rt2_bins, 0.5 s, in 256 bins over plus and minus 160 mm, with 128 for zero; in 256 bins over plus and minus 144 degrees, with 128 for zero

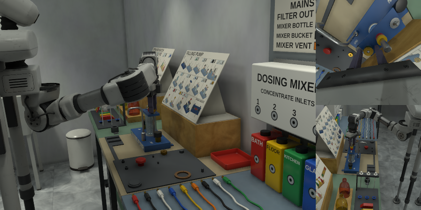R 687 134 160, 0 0 -100, 58 82 0, 37. Base. Camera 315 -1135 485, 29 93 -23, 95 -31 -5

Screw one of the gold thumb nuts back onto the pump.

0 128 128 128 128 128 184 170 128 128 128
